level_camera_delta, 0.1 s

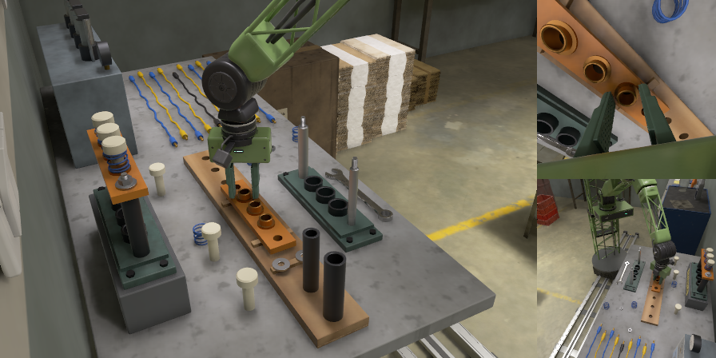R -69 554 823, 0 100 0, -100 0 9, 34. Base. Camera 600, -2 53 85, 100 4 0

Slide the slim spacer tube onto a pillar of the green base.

R501483498500500500506 B500500500
